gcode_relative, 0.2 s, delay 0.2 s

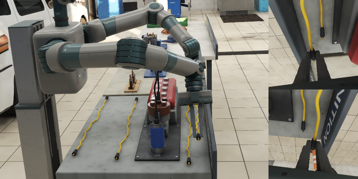R 655 -359 114, 5 -49 -87, 100 -1 6, 14. L 657 330 113, 6 49 -87, -100 1 -7, 14. Base. Camera 621 -1827 766, -13 95 -30, 99 12 -6

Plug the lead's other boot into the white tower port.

T1 G91 G1 X-2.9 Y9.8 Z43.3 A9.4 B-4.5 C-5.1 S0.0
T2 G91 G1 X0.0 Y0.6 Z24.0 A-9.5 B-3.2 C3.8 S0.0
